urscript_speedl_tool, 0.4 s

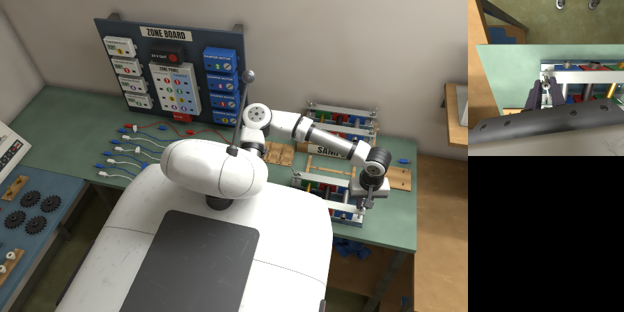R 335 1079 671, 0 100 0, -100 0 6, 17. Base. Camera 2034, -6 76 64, 100 8 0

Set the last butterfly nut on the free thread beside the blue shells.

speedl(in_tool([0.001, 0.000, 0.015, 0.00, 0.00, 0.00]), a=5)
rq_move(255)
set_base([0.000, 0.000, 0.000])
